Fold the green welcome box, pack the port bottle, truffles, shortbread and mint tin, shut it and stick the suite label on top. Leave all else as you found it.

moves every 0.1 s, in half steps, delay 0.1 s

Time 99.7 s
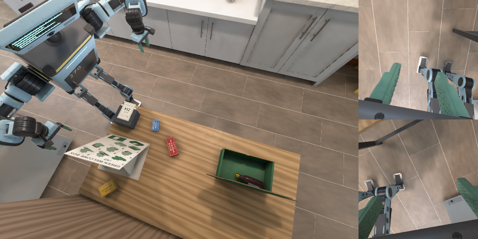C570 R324708301500600500448500415109e249671293 L430703446500600500448500415051e422658522

B498472509
B498474508
B498477507
B498480506
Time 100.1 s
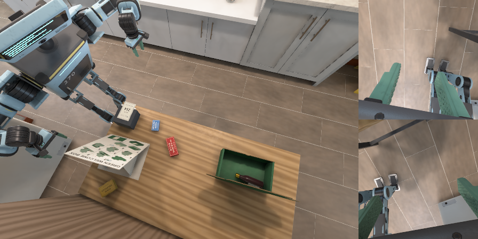C570 R321708292500600500450500413109e246671281 L423703439500600500450500414051e412658514

B498482506
B499485505
B499489503
B500492502
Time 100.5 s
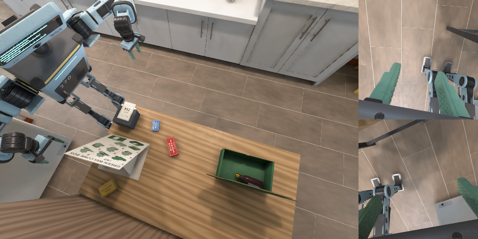C570 R318708284500600500452500412109e244671273 L417703434500600500452500413051e406658510

B500495501
hold
hold
hold
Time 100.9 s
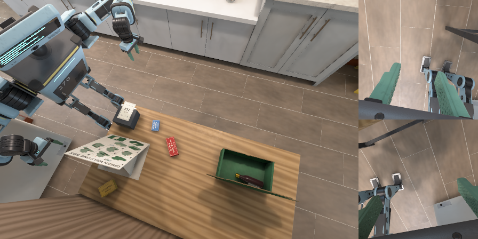C570 R317708282500600500452500412109e243671271 L416703432500600500452500412051e404658508

R524514475500504500500
R546528449500508500500
R557534440500508500500
R557532440500508500500
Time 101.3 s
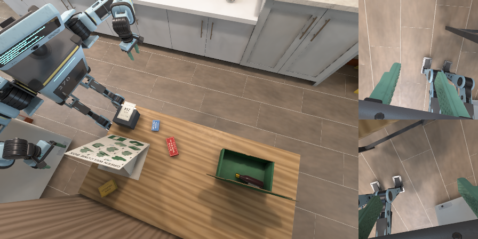C570 R320710279500600500450500413109e247670270 L416703433500600500452500412051e405658508

R559530443498510499500
R563528446498510499500
R568524449498512499500
R573520455500516500500e571484487
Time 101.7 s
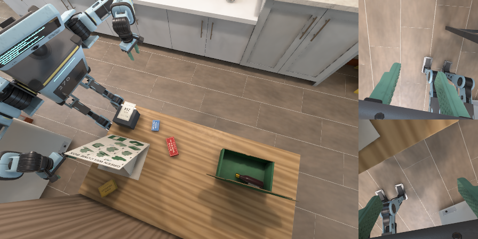C570 R333717266500600500444500417109e258667266 L416703433500600500452500412051e405658508

R578516463500518500500e577482489
R580514467498518499500e582488492
R582512468498518499500e583494495
R578510470498518499500e579494500
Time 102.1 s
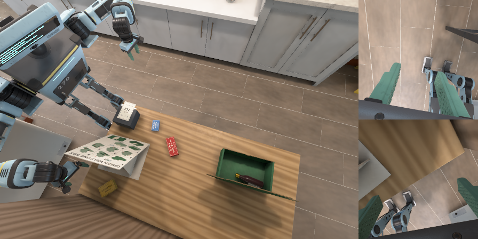C570 R349721256499600501435500424109e275664263 L416703433500600500452500412051e404658508

R548504482e549496502
R518500495e516498501
Re500500500
hold
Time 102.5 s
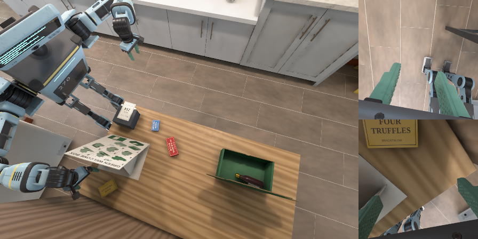C570 R362723251499600500428500431109e286664263 L416703433500600500452500412051e405658508

R504502498500502500500
R528506487500512500500
R553510475500522500500
R564514468500522500500
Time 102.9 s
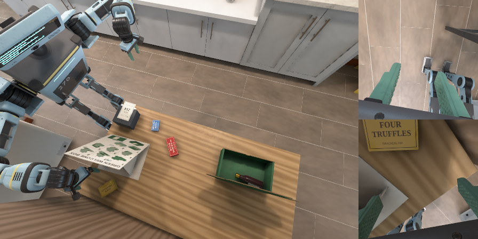C570 R362723250500600500427500432109e288664264 L416703433500600500452500412051e405658508

R562518465498520499500
R556526463498516499500
R546536463500510500500
R531552475
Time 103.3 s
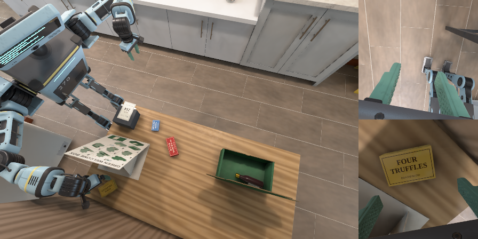C570 R377727242500600500416500446109e304666267 L416703433500600500452500412051e405658508

R513564487498502499495
R503556495e509518504
R501540498
R500518500
